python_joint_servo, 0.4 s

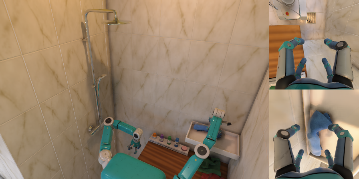R joints 126 54 -76 22 -89 103 41, 599 -426 433, 45 0 -89, -64 70 -32, 98, tips 0 -55 123, 56 0 123, 0 56 123, -55 0 123. L joints 100 54 -70 126 -73 100 -132, 338 170 120, 1 21 -98, -70 70 14, 72, tips 0 43 123, 43 0 123, 0 -43 123, -42 0 123. Torso joints 329. Base. Camera -615 -357 1357, 77 42 -49, 47 -88 0
right.servo_j([2.207, 0.936, -1.335, 0.383, -1.559, 1.790, 0.715])
right.gripper.move(0.098)
right.move_thumb(0.000, -0.055, 0.123)
right.move_index(0.056, 0.000, 0.123)
right.move_middle(0.000, 0.056, 0.123)
right.move_ring(-0.055, 0.000, 0.123)
left.servo_j([1.743, 0.939, -1.225, 2.198, -1.276, 1.754, -2.304])
left.gripper.move(0.072)
left.move_thumb(0.000, 0.043, 0.123)
left.move_index(0.043, 0.000, 0.123)
left.move_middle(0.000, -0.043, 0.123)
left.move_ring(-0.042, 0.000, 0.123)
torso.move(0.329)
base.move(0.000, 0.000, 0.000)

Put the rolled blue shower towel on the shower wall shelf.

right.servo_j([2.217, 0.931, -1.340, 0.352, -1.567, 1.795, 0.693])
left.move_ring(-0.043, 0.000, 0.123)
